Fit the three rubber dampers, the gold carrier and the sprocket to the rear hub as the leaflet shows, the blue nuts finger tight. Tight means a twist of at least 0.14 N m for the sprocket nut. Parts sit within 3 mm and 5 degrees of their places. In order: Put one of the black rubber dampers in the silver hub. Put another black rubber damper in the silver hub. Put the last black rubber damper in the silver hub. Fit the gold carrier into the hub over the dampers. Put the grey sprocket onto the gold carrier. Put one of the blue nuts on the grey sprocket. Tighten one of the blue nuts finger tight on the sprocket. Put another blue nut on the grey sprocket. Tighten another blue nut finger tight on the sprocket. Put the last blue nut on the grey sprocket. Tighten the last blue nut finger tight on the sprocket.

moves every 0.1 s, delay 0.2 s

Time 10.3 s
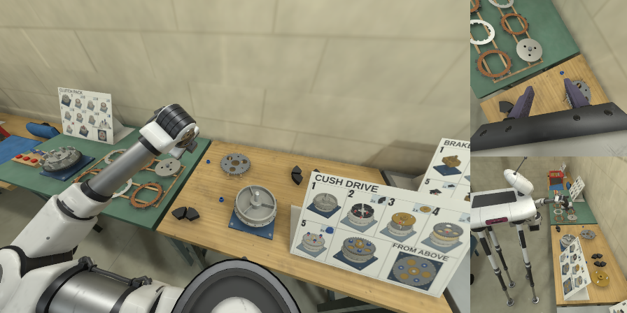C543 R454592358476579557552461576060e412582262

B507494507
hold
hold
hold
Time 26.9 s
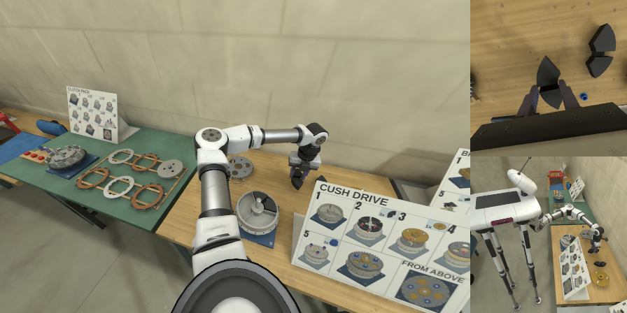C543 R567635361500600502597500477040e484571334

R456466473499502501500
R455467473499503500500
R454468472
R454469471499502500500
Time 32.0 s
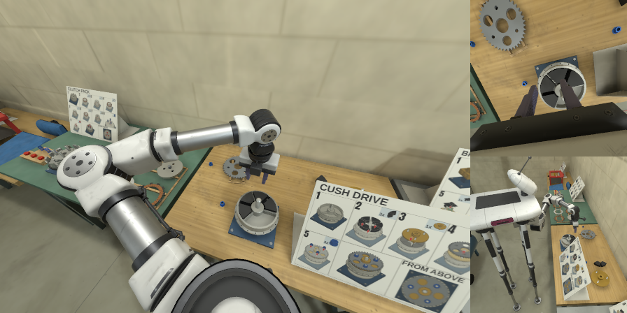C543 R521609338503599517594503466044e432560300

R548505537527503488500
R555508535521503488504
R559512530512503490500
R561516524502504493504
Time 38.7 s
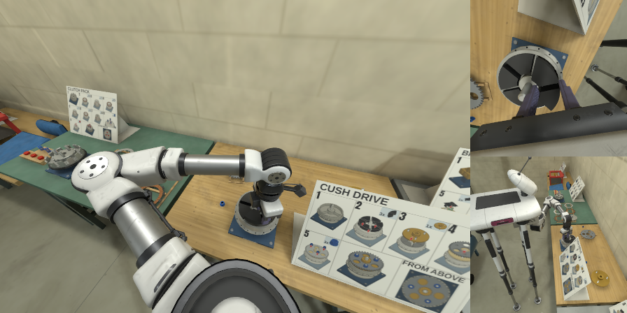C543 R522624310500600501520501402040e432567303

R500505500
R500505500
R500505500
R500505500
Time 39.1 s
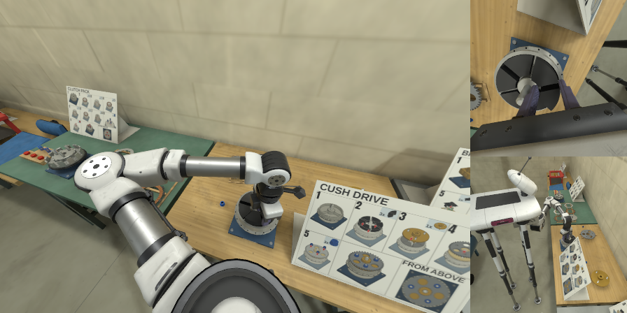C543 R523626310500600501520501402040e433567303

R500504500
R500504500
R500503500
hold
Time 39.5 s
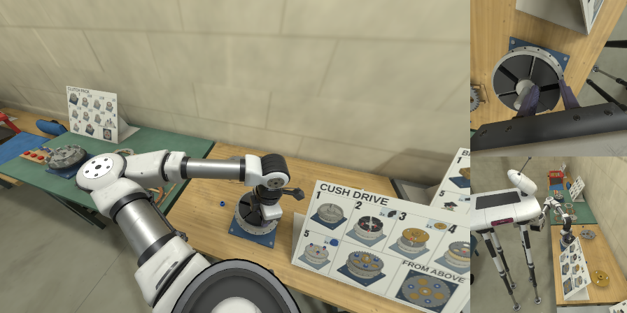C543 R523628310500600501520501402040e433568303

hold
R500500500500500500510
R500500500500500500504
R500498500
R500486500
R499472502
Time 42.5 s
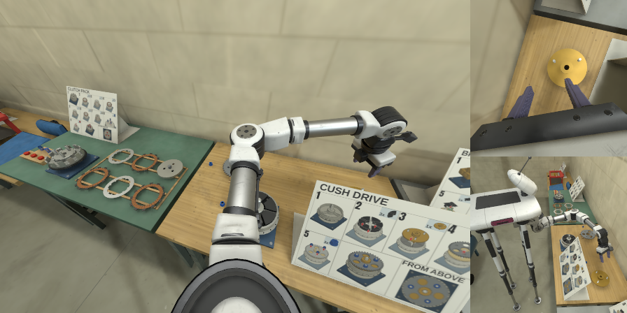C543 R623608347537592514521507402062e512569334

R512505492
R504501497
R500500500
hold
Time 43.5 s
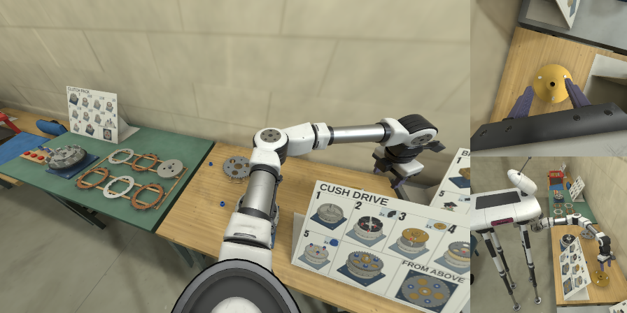C543 R636610339537592509519502402062e524570332

R509523483499505501500e508482495
R508528483499504502500e509479493
R505530487499503502500e509477492
R501531492499502501500e509474491
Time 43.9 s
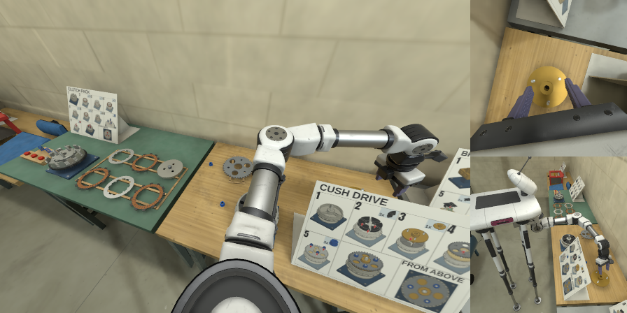C543 R639618333536593505514500401062e527566331

R498529499499500500500e508471489
R495525507500498499500e508473489
R493520514501497499500e506476489
R493514517501496498500e505479490
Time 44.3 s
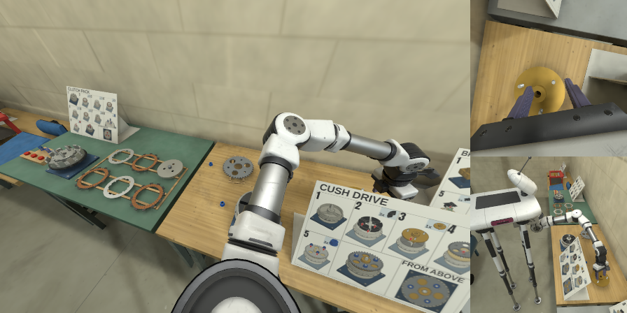C543 R640631330535594503512499401062e531555327

R493508517501495498500e504483491
R494505515502496499500e502487493
R497502510501498499500e502493496
R499500504e500496498
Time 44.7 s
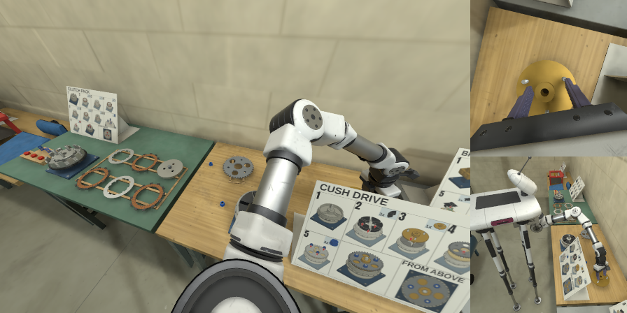C543 R637637337537593506518500402062e534546322

R499500501e500499500
hold
hold
R500509500501499500494e500509504
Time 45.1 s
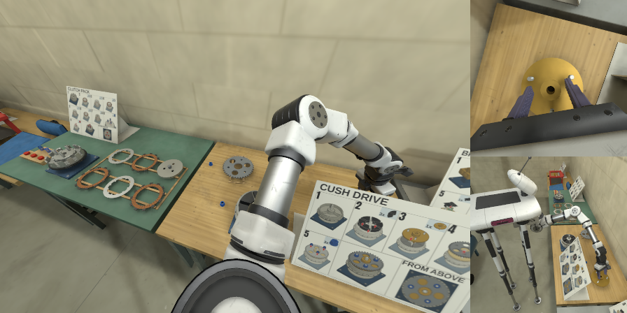C543 R636638339537592508519500402062e534544321

R500517499e500516507
R500519499e500517507
R501514499e501513505
R500507500
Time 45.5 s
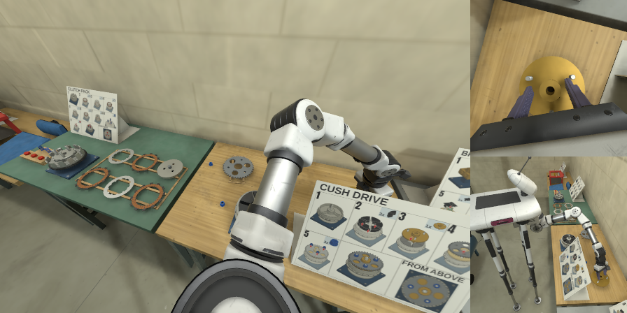C543 R636642339537592509520501402057e534548323

R500502500
hold
R500500500500500500472
hold
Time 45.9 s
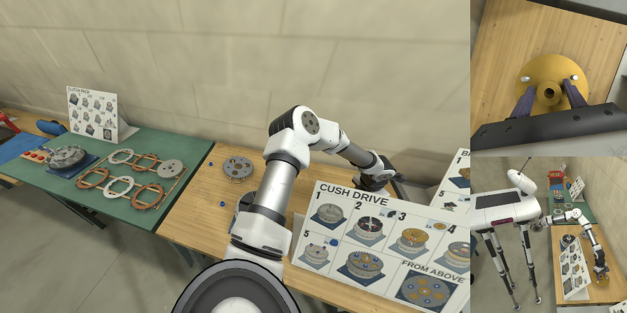C543 R636646339537592509520501402056e534551324

hold
hold
hold
hold
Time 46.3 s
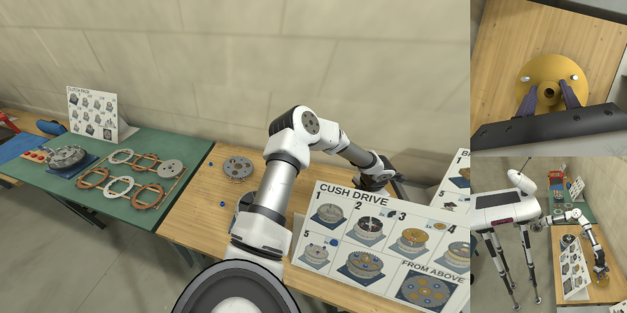C543 R636646339537592509520501402043e534551324

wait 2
R495491504e490501504
R487482510500501500500e478502509
R476474520499502500500e464505514
R465471526499503500500e457501513
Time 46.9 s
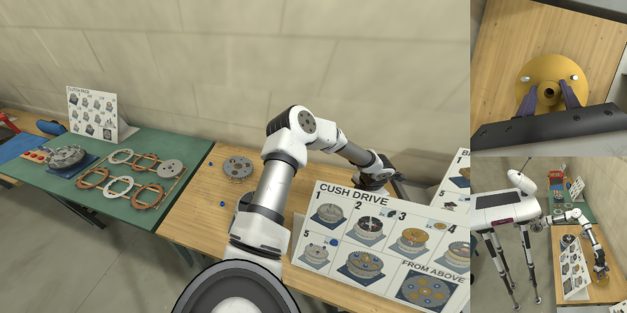C543 R634644340537593509520501402043e532551325

R458473529500503500500
R456475527500503500500e453498507
R454477525500504500500e451505507
R452477523500504500500e451502503
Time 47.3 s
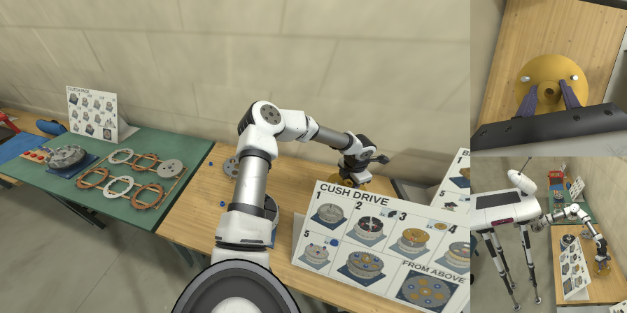C543 R619633351537593507516501401043e515551329

R450477520500504500500e453494497
R449477515500504500500e453494494
R448478510500504500500e449504494
R447478506500505499500
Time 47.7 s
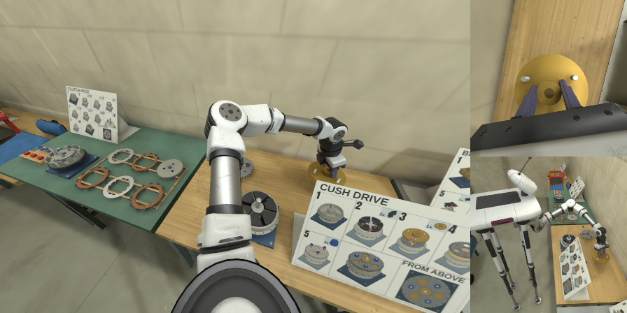C543 R598624360537593505510501400043e494551331

R446478500500505499500
R447478494500505500500
R448479487500505500500
R449480481499505500500e452503476
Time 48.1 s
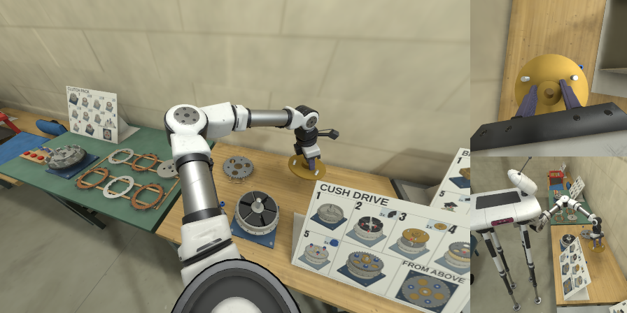C543 R575616362538593503503502400043e472551326

R450482475499504500500e453510475
R452483471500504500500e454507470
R455484467500504500500e457502466
R458485463500504500500e460501463
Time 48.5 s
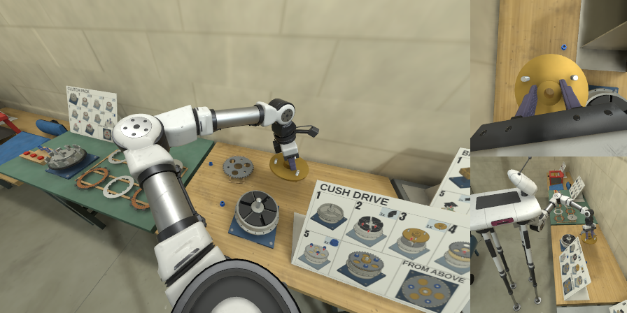C543 R553608353537593500496501400043e452552315

R462488461500504500500e465500462
R466490463499504499500e469501462
R474493468499503499500
R480495474500502500500
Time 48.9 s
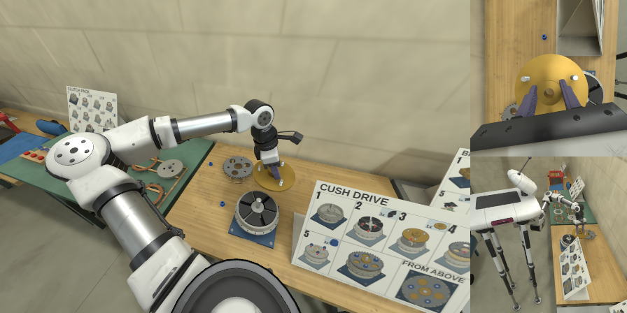C543 R535603338537593498490502400043e434553300

R484497478500502500500
R486498480499502500500
R488501481
R490504483500501500500
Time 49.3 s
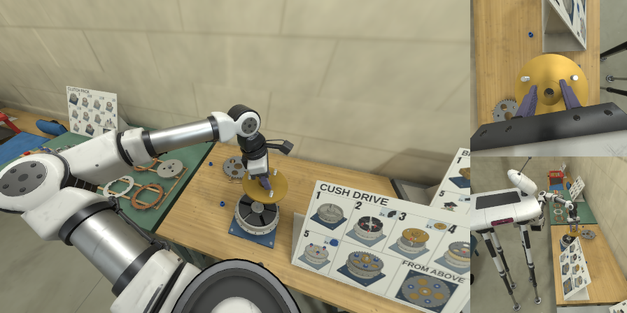C543 R526602327537593497487502401043e425554287

R493511489
R497517495
R499518499
R500514500
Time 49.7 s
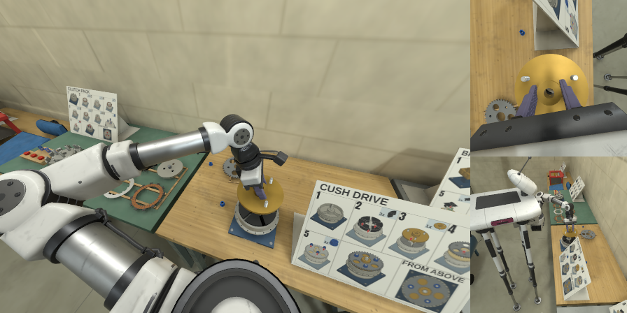C543 R523607321537593496486502401043e421557281

R500507500
hold
hold
hold
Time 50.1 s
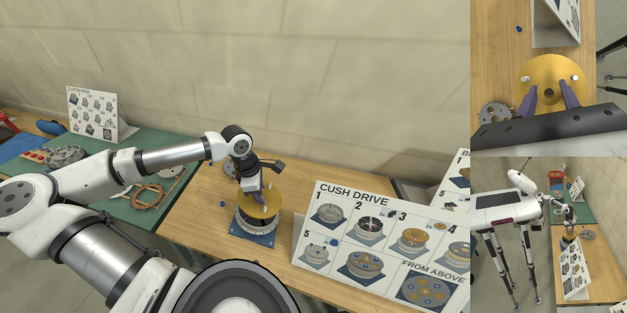C543 R523612321537593496486501401043e421559281

R500499500
R500502499
R500503499
R500503500
R500503500
R500504500
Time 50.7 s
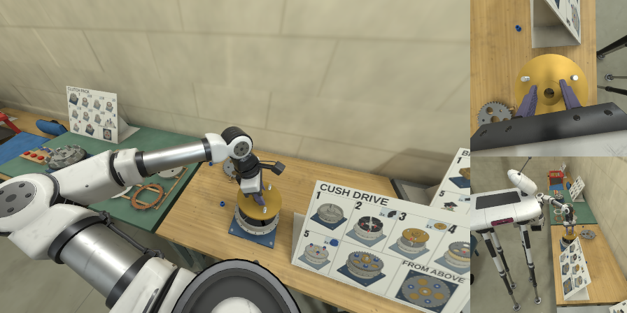C543 R523614321537593496486502401043e421560281

R500503500
R500503500
R499503499
R499504499
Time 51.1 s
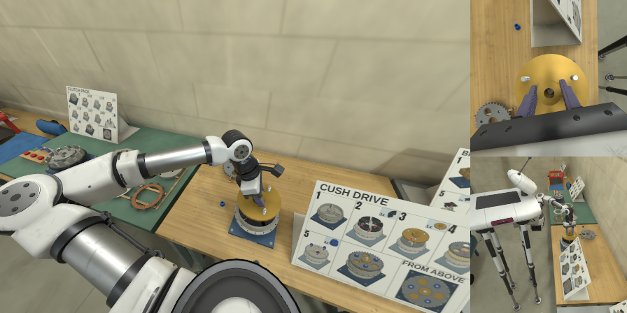C543 R523616321537593496486502401043e421561282

R500504500
R500503500
R500503500
R499503500
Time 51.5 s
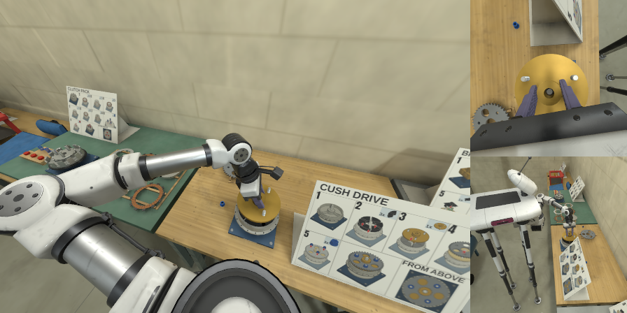C543 R523618321537593496486502401043e420562282

R500503500
R500503500
R500504500
R499504500
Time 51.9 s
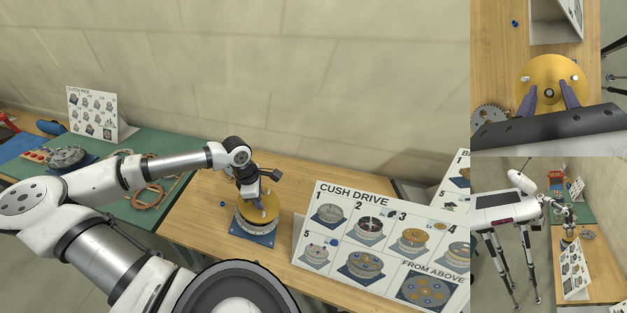C543 R523621321537593496486501401043e420563282

R499503500
R500503500
R500504500
R500504500
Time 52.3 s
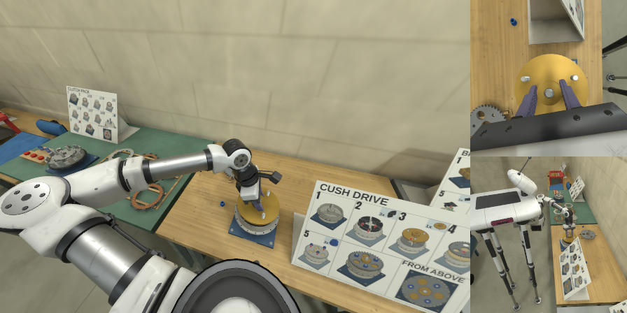C543 R523623321537593496486501401043e420564283

R500503500
R500503500
R499502500
hold
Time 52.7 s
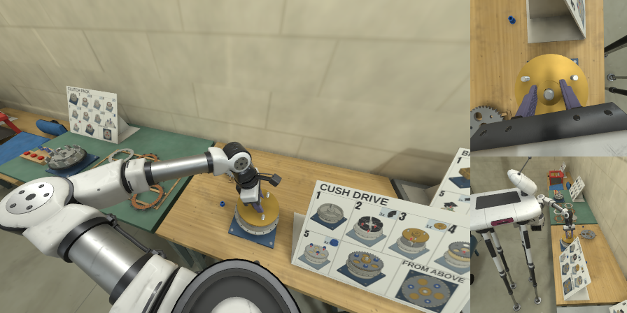C543 R523625321537593496486501401043e420565283

hold
R500499500
R500501500500500500513
R500500500
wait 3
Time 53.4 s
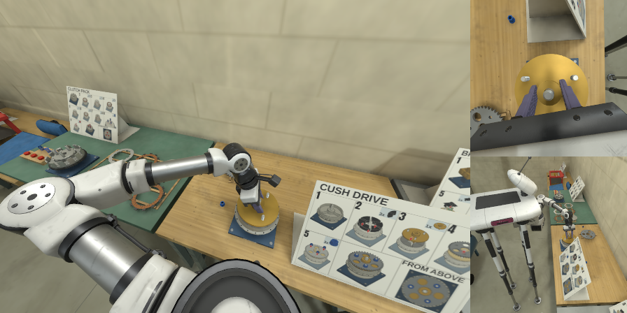C543 R523626321537593496486501401043e420565283

hold
hold
hold
R500498500
R500487500
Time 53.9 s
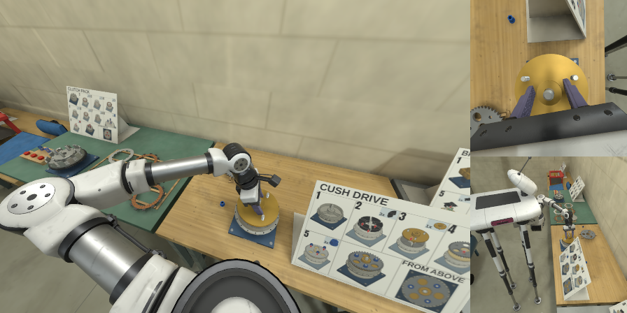C543 R523626321537593496486501401056e420565283

R500475500
R499467502
R498466507500499501500
R493476519503497505500
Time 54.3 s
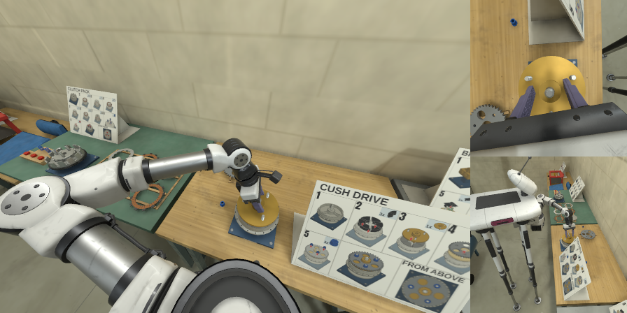C543 R523621321537593496486501401056e420563283

R488487532507495509503
R486498539514493512500
R486505541521492512505e507486504
R487507539526492510500e503495501
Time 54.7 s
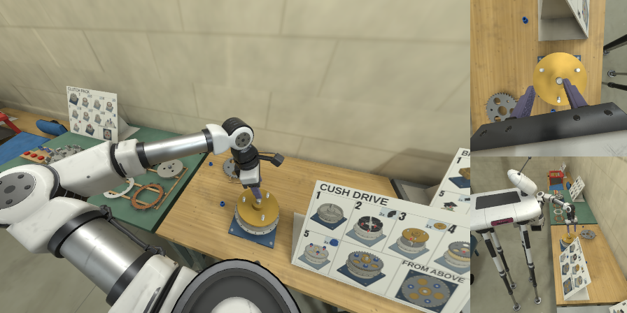C543 R520610329530595502490506401056e423555283

R487508537527492508509e500502501
R487510540527492507500e500504504
R486514545525492506504e502507510
R485520548513493503500
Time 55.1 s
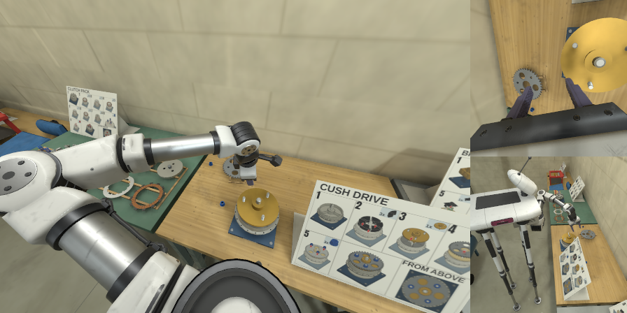C543 R514612346513592538498538408065e425551285

R484525548498495499500
R484528542484496498500
R486529535475496498500
R488528531472496498500
